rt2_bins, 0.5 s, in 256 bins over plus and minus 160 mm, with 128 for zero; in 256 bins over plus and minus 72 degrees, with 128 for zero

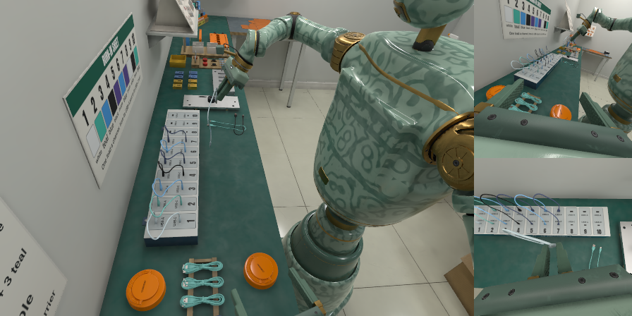R 435 -325 274, 51 0 -86, 17 -98 10, 14. L 408 312 227, 22 -95 -20, -97 -23 -1, 110. Base. Camera 532 495 717, -17 -73 -66, -99 15 9

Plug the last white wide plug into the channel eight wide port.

0 127 90 46 138 124 109 255 128 128 128 128 128 128 0 128 128 128
